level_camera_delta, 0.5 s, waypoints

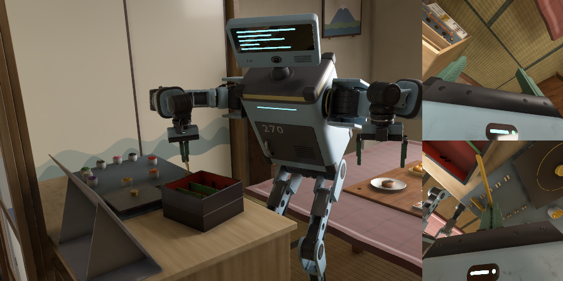R -125 467 1490, 1 100 1, -98 1 -18, 3. L 488 426 1207, 0 100 0, 93 0 -38, 110. Base. Camera 613, -2 26 97, 100 6 0

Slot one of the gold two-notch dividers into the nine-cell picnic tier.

R570500360500567502497 L500499500500500500500 B500500500
